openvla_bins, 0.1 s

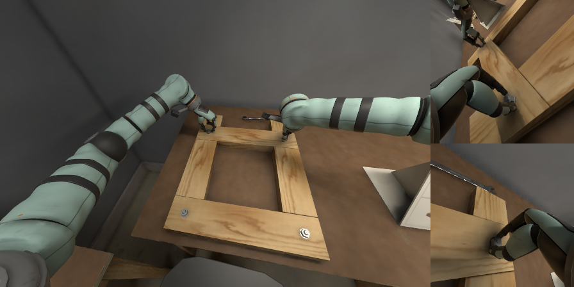R 278 -27 566, 3 67 74, 68 -56 47, 10, tips 12 23 105, 13 52 106, 6 38 53. L -26 -57 608, 5 68 73, -99 -8 14, 11, tips 13 -22 105, 13 -53 105, 5 -38 52. Base. Camera 460, -3 -67 -74

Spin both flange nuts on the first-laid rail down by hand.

128 128 128 128 128 128 53 128 128 128 128 130 128 128 128 130 128 128 128 128 128 128 53 128 128 128 128 127 128 128 128 129 128 128 128
